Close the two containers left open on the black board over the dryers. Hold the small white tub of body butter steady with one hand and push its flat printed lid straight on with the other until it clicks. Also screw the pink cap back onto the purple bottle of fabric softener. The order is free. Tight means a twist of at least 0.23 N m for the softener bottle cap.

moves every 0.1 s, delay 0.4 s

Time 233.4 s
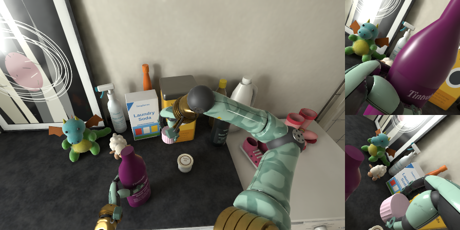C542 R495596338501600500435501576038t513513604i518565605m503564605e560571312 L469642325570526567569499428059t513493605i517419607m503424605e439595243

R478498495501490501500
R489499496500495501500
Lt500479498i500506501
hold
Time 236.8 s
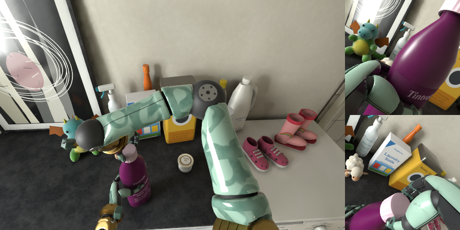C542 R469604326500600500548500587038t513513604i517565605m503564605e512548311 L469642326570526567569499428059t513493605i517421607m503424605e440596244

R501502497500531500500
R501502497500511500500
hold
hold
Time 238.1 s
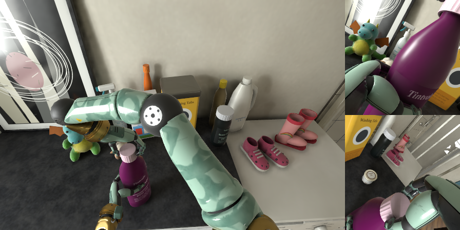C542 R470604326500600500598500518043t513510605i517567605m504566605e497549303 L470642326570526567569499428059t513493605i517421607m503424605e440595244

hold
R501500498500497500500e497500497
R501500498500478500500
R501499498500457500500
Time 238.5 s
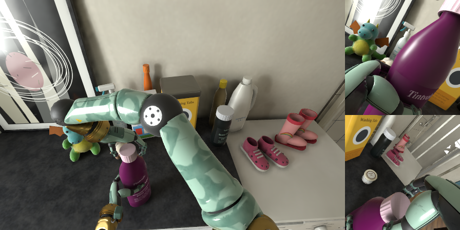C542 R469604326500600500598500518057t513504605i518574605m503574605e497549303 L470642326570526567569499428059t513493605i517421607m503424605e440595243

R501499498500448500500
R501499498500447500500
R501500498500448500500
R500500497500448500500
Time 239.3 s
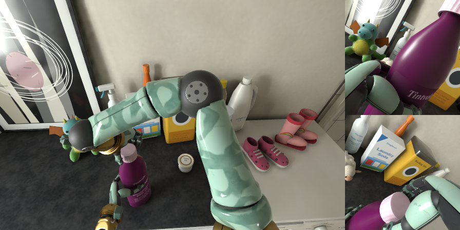C542 R470604326500600500524500597058t513504605i518574605m503574605e516539305 L469642326570526567569499428059t513493605i517421607m503424605e440595243

R500500499500449500500
R500500499501452500500
R500500499501469500500
R500499498501488500500
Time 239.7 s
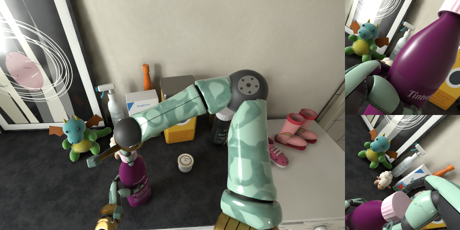C542 R469604326500600499445501584058t513504605i518574605m503574605e537545311 L469642326570526567569499428059t513493605i517421607m503424605e440595243

hold
Rt500503500i500497500m500497500
R500500498500501500500t500504500i500495500m500495500
Rt500504500i500495500m500495500
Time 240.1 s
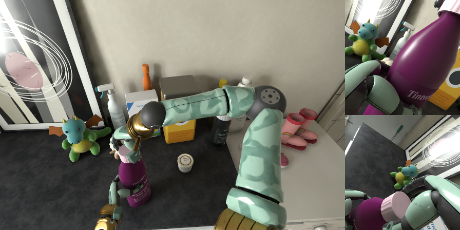C542 R469604326500600500413500550058t513504605i518574605m503574605e544552313 L469642325570526567569499428059t513493605i517421607m503424605e439595243

Rt499504500i500495500m500495500
Rt499504500i500495500m500495500
Rt500504500i500495500m500495500
Rt500504500i500501500m500498500
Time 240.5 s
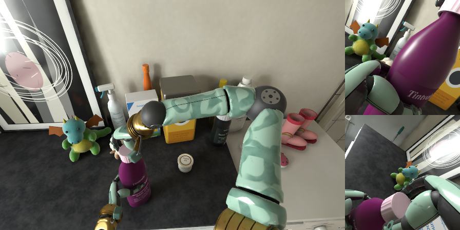C542 R469604326500600500413500550051t513507605i518570605m504570605e545552313 L469642326570526567569499428059t513493605i517421607m503424605e439595243

Rt500504500i500501500m500501500
Rt500504500
Rt500506499i500494499m500496499
Rt501515497i499487498m500491498
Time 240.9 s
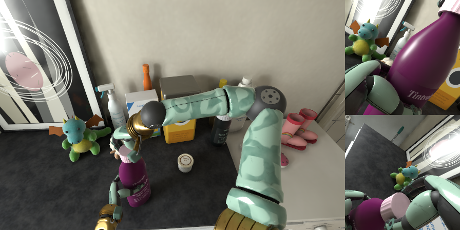C542 R469604326500600500413500550043t513511605i518568605m504567605e545552313 L469642326570526567569499428059t513493605i517421607m503424605e440595243

Rt502523495i499482497m500489498
R501500498500502500500i499484497
R501501497500519500500t502524494i499483497m501489498
R501501497500540499500t501518496i499487498m501492498
R501501498500550499500t501519496m501491498
R500501498500553500500t502521495i499485497
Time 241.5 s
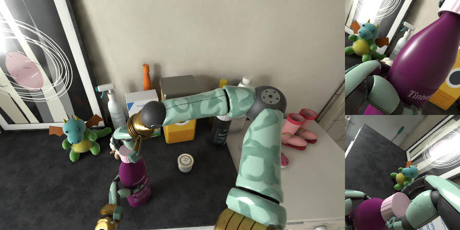C542 R469604326500600500414500550039t513514604i518566605m503565605e545552313 L469642326570526567569499428059t513493605i517421607m503424605e440595243

R500501498500554500500t502524494i499483497m500490498
R500501498500554500500
R501501498500554500500
R501501498500553500500
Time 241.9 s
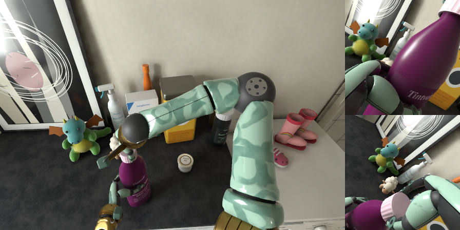C542 R469604326500600500466501594039t513514604i518566605m504565605e530541309 L469642326570526567569500428059t513493605i517421607m503424605e440595244

R501501497500549500500
R501501497500544500500
R501501498500541500500
R501501498500540500500
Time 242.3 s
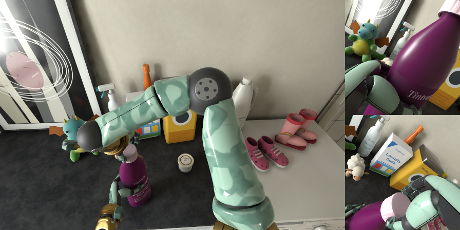C542 R470604326500600500546500589039t513514604i518565605m503565605e511539303 L470642326570526567569499428059t513493605i517421607m503424605e440595244

R501501498500527500500
Lt501478497
R501500497500502501500t509524494i498485497
hold
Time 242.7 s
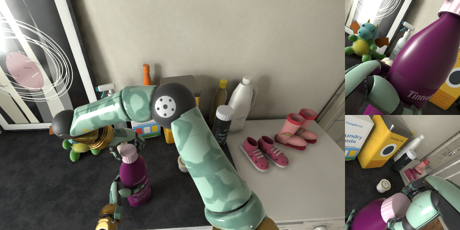C542 R470605326500600500587500550038t510514604i518565605m503565605e502543302 L470642326570526567569500428059t512494605i517421607m503424605e440595244

Rt510525494
R500501498500502500500
R500501499500513500500t510525494m500490497
R500501498499527501500
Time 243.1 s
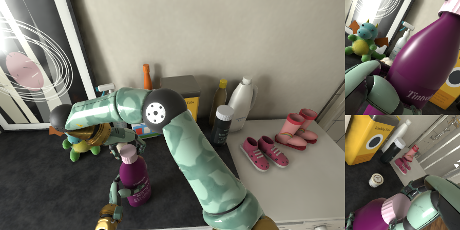C542 R470604326500600500594500535038t508514604i519564605m503565605e499546301 L470642326570526566569500427059t512494605i517421607m503424605e440595244

R501501498499523501500t511525494
R501500498500510500500
Rt513525494i498484496
hold
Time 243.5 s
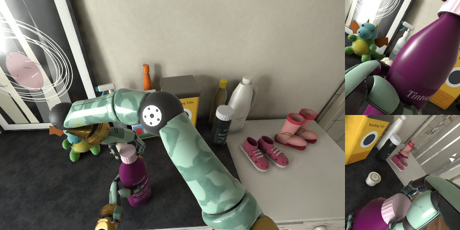C542 R469605326500600500599500516038t508514604i519565605m503564605e496549302 L469642326570526566569500427059t512493605i517421607m503424606e440595244

hold
hold
Rt514525494
R502500497 Lt502478498
hold
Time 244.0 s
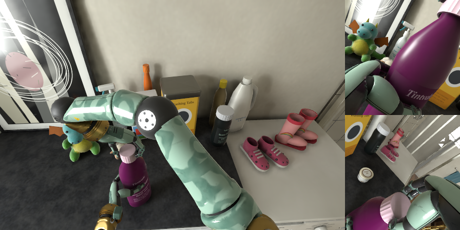C542 R469605325500600500600500509038t508514604i519564605m503564605e495550302 L470642325570526566569499427059t512493605i517420607m503424606e440595243

Rt514526493i497484496m500492498
hold
hold
R502500498500509500500
R502500498500516500500
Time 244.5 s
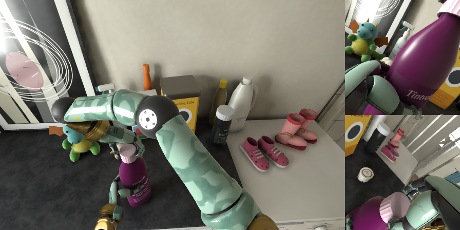C542 R470605325500600500600500509038t510514604i519564605m503563605e496550302 L470642325571526566568499427059t512493605i517420607m503424606e440595243

R502500498500512500500
hold
Rt514526493
hold
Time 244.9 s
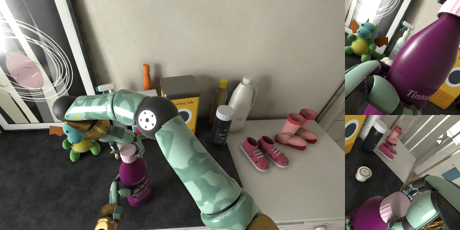C542 R470605326500600499600500498038t511514604i518565605m503563605e495551302 L470642326571526566568499427059t512493605i517420607m503423606e440595243

Rt510520496i498487498m500495499 Lt503475496i499507501m500513499
Rt504507500i499496500m500498500 Lt503470494i499511501m500515498
Rt500499500i500501500m500501500
Rt501498500i500502500m500502500 Lt503470494m500516498
Rt501497500i500503500m500504500 Li500510501
Rt501497500i500504500m500505500
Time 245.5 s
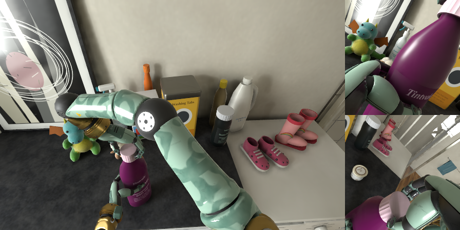C542 R470605326500600499600500495037t511514604i518565605m503563605e495552303 L470642326571526566568499427059t512493605i517420607m503423606e441595243

Rt502489500i500511500m500512500
Rt503486499i500512500m501513500
Rt502491500i500508500
Rt501497500
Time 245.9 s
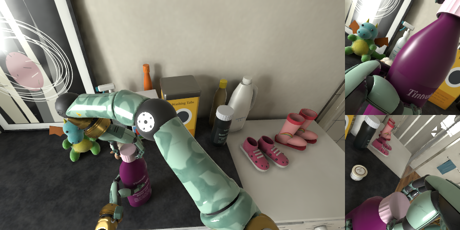C542 R470605326500600500600500494045t510509604i518568605m503566605e495552303 L470642326570526567569500428057t513492605i517422607m503423606e440595244

R500500497501500500500t500501500
R501500497504499501500i499500500
R501500497508497502500t500501500
R501500497512495504500
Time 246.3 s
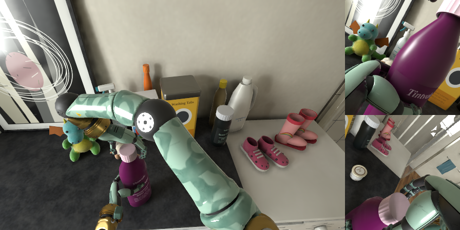C542 R470605326500600499600500493068t512498604i518579606m503578605e495552303 L470642326570526567569500428057t514492605i517422607m503423606e440595243

R501500497515493505500 Lt501470494i500509501
R501500497516493505500
R500501497516493505500
R500501497516493505500
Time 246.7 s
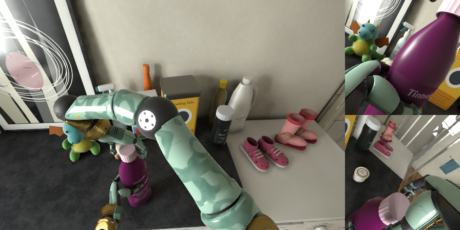C542 R469605326498600508600503497068t512499604i518580605m504579605e497548301 L470642326570526567569500428057t514492605i517422607m503423606e440595243

R500501498516493505500
R500501498516493505500
R500501498516493505500
R500501498516493505500
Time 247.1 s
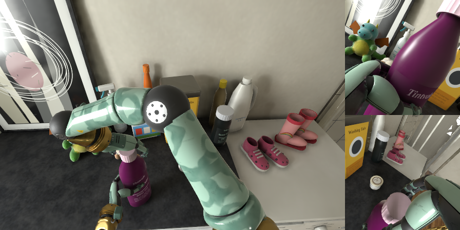C542 R469605326488594531599510510068t512499604i517580605m504579605e500541298 L469642326570526567569500428057t513492605i517422607m503423606e440595244

R501501498516493505500
R501502497516493505500
R500502498516494505500 Lt500470494i501509501
R500501499517494505500
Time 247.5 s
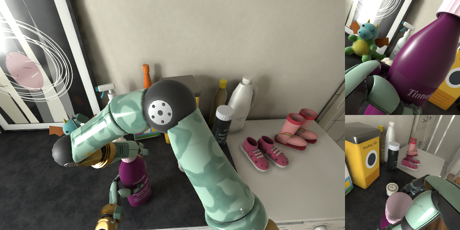C542 R469605327476582552596513523068t512499604i517580605m504579605e500537292 L469642326570526567569500428057t513492605i517422607m503423606e440595244

R500501499517493505500
R500502498516493505500
R500502498516493505500e484510492
R500502499516493505500e484515501
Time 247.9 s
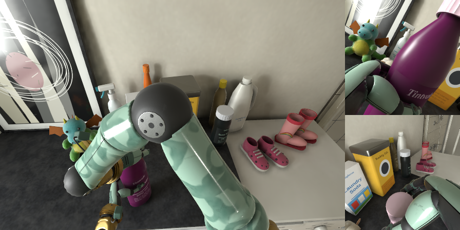C542 R468606327465567565593513535068t512499604i517580605m504579605e498535287 L469642326570526567569500428057t513492605i517422607m503423606e440595244

R500503500516493505500e485519508
R500503500516493505500e486522512
R500502499516494505500e487524514
R501501499513495505500e490523513
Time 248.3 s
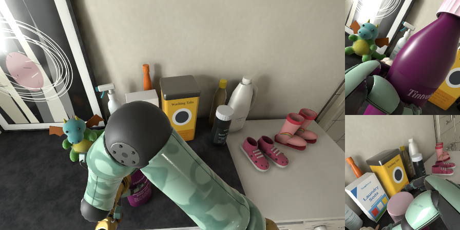C542 R468606328452543576586509550068t512499604i517580605m504579605e490540282 L469642326570526567569499428057t513492605i517422607m503423606e440596244

R500501499509496503500e494518511
R500501499505498501500
hold
hold
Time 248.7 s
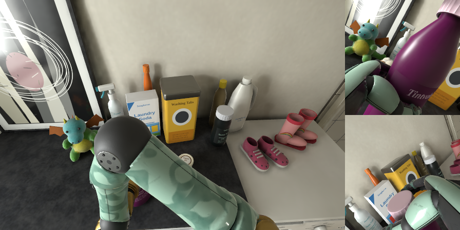C542 R467606329442523578581503559068t512499604i517580605m504579605e485547285 L469642326570526567569499428057t513492605i517422607m503423606e440595244

Rt500505500i500497500m500495500 Lt500477497i500506501m501512499
R500499498t500506500i500496500 Lt500492500i500502501m500504500
Rt500506500i500496500m500495500 Lt500501500i500499500m500499500
Rt500505500i500496500m500495500 Lt500501500i500499500m500498500
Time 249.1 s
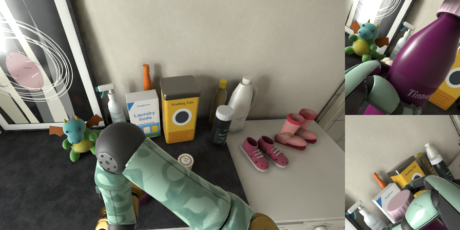C542 R467606329439514578578500562068t512499604i517580605m504579605e484551288 L469642326570526567569499428057t513492605i517422607m503423606e440595244

Rt500505500i500496500m500495500 Lt500501500i500499500m500496500
Rt500505500i500496500m500495500 Lt500501500i500498500m500495500
Rt500505500i500496500m500495500 Lt500514498i500494498m500489499
Rt500505500i500496500m500495500 Lt500517497i500492498
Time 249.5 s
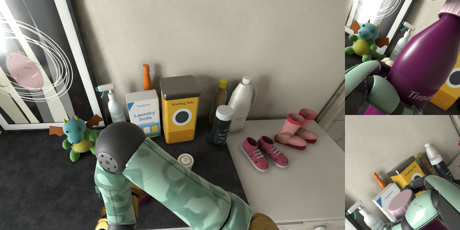C542 R467606329439514578579500562057t513505604i517576605m504574605e484551288 L469642326570526567569499428062t513496605i517420607m503423606e440595244

R501500498t500504500i500496500m500495500 Lt500512498i500491497
Rt500504500i500495500m500495500 Lt500503499
Rt500504500i500495500m500495500 Li500497499
Rt500504500i501495500m500495500
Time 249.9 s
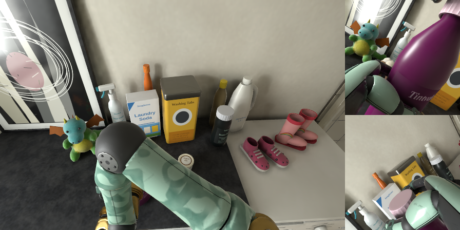C542 R468606329439514578579500562046t513511604i517571605m504568605e484551288 L470642326570526567569499428076t513504604i517417606m503414606e441595244

Rt500504500i501495500m500501500
Rt500499500i500495500
Ri500494500
Rt500504499i500497499m500498499
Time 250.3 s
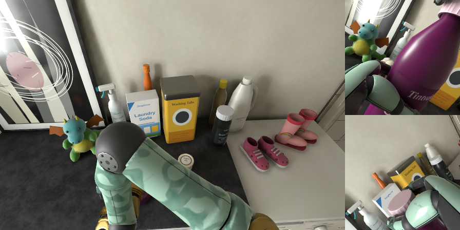C542 R468606329439514578579500562035t513516604i517564605m504562605e484551288 L470642326570526567569500428081t513511603i517411604m503410605e440595244

Rt501516497i499490498m500494499
Rt502527493i499484495m500491498
Rt503528491i499481494m500490497 L498499495
Rt503527491i499480494m500490497 L489499486
R501499498 L479498476
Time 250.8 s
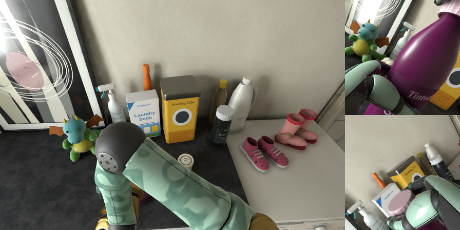C542 R468606329439514578579500562033t513516604i518560606m504563605e484551288 L470642326570526567569499428081t513511603i517411604m503410605e440595244

R501494498t502526491 L473497471
R501488497 L471494470
R501484497 L470489468
R502484497 L472485468
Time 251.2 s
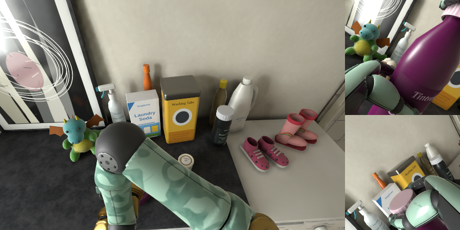C542 R468606329439514578579500562026t513521604i517558605m504560605e484551287 L467642323570526567569500428081t513511603i517411604m503410605e438594242

R502487497t508524492i501484495 L484489479
L496495491
hold
hold
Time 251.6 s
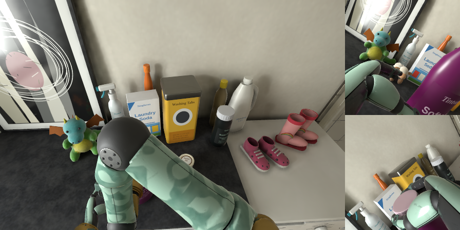C542 R468602328439515578578500562021t508523603i516555604m504557604e488546286 L453639309569526567570499428081t513511603i517411604m503410605e424586231

hold
hold
hold
R501498496t508524492 L502499497
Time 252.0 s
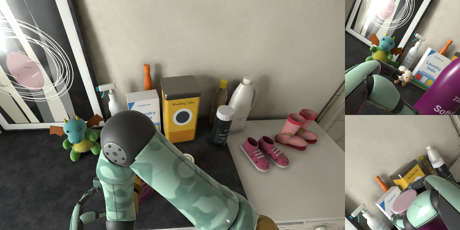C542 R468600329439514578579500562020t510523603i517555604m504557604e488545287 L450637306570526567569499428081t513511603i517411604m503410605e423585231

R501498496500500500500
hold
hold
L501500498
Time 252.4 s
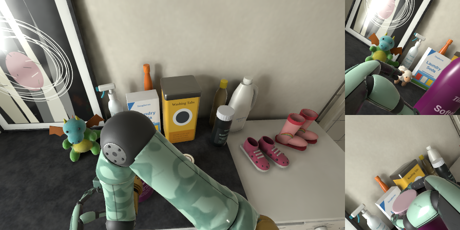C542 R468600328439514578579500562020t510523603i518555604m504557604e488545286 L450637306570526567569499428081t513511603i517411604m503410605e423585230

hold
hold
Rt508524492i499485496
hold
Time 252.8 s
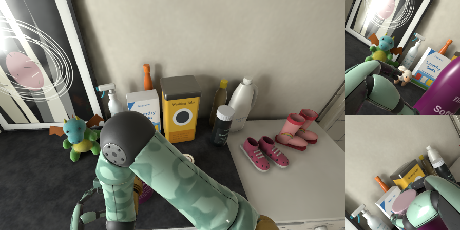C542 R468600328439514578579500562020t511523603i518555604m504556604e488545286 L451637306570526567569499428081t513511603i517411604m503410605e423585230

hold
hold
hold
hold
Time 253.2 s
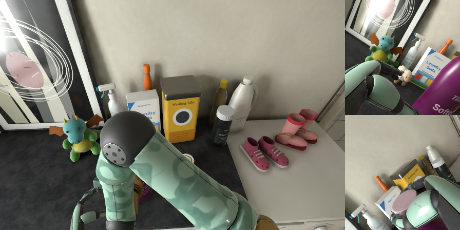C542 R468600328439514578579500562020t511523603i517555604m504557604e488545286 L451637306570526567569499428081t513511603i517411604m503410605e423585230

hold
hold
hold
hold
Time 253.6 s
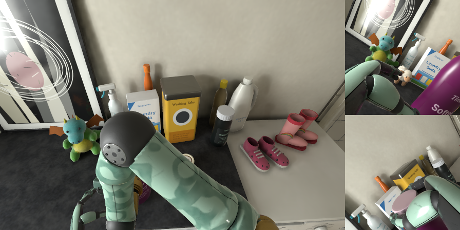C542 R468600328439514578579500562021t512523603i516556604m504556604e488545286 L451637306570526567569499428081t513511603i517411604m503410605e423585230

R502491500
R503484504
R506476507
R509472511500501500500
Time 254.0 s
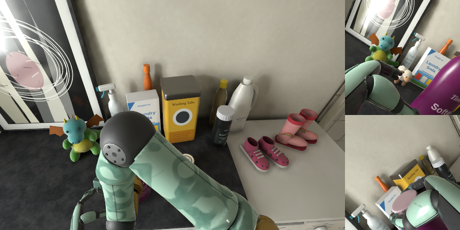C542 R468600328439514578579500562021t512523603i516556604m504556604e488545286 L451637306570526567569499428081t513511603i517411604m503410605e423585230

R512473515500502500500
R515476519500503499500
R519477523500504499500
R522477525500504500500
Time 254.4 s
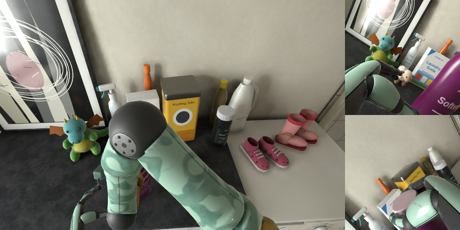C542 R470592332439514578579500562021t512523603i516556604m504556604e497537287 L451637306570526567569499428081t513511603i517411604m503410605e423585230

R526477525500504500500
R530477525500504499500
R533477524500504500500
R535478521500504500500
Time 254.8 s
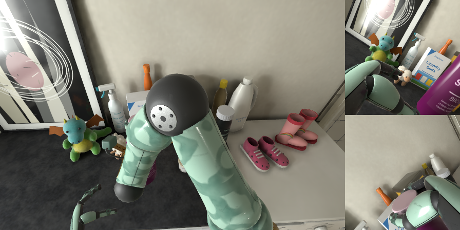C542 R476584341442515580581500559021t512523603i516556604m504556604e506532288 L451637306570526567569499428081t513511603i517411604m503410605e423585230

R534480516500504499500
R532483513500503499500e501492481
R534483512500503500500e473490467
R537480511500504500500e471494470
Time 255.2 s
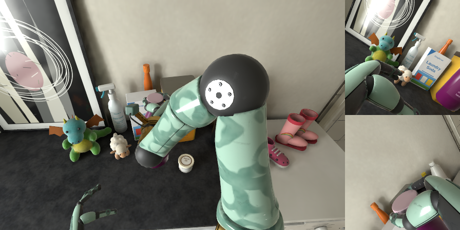C542 R488575353447515583584501554021t512523603i516556604m504556604e521527289 L450637306570526567569499428081t513511603i517411604m503410605e422585230

R539480511500505499500e482499485
R542482513500505499500e492501498
R543482516499505500500e498502505
R543480517499505500500e500502508
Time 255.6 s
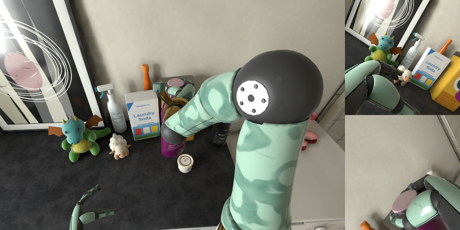C542 R505567362451515586587501550020t512523603i516556604m504556604e521523276 L450637306570526567569499428081t513511603i517411604m503410605e421585229

R540478518500505499500e497503511
R536477519500505499500e494505516
R530476521500505499500e495507521
R525476524501505499500
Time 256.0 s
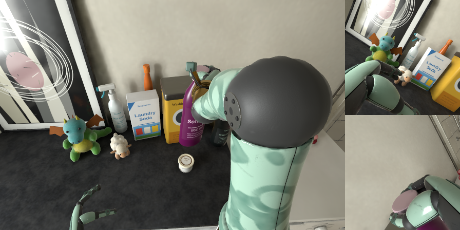C542 R521561369455517588589501545021t512523603i516556604m504556604e523522276 L450637306570526567569499428081t513511603i517411604m503410605e422585230

R520479527501504500500
R515483529500503500500
R510487530
R505491530501502499500t506524491i501485495m499494497
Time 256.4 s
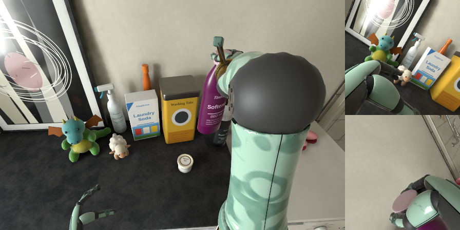C542 R538552380462518591592501539020t512523603i516556604m504556604e523524282 L449637306570526567569499428081t513511603i517411604m503410605e421585229

R500494530
R496495529
R493495526501500500500
R492495522
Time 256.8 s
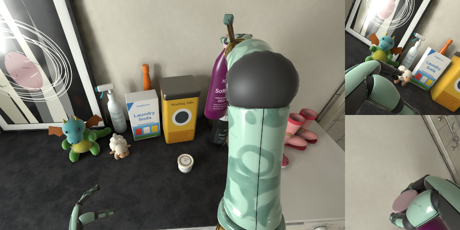C542 R544547393465518592593501536020t512523603i516556604m504556604e525528291 L449637306570526567569499428081t513511603i517411604m503410605e421585229

R492497517
R493499513
R493508509t507521493i499486497
R495523504
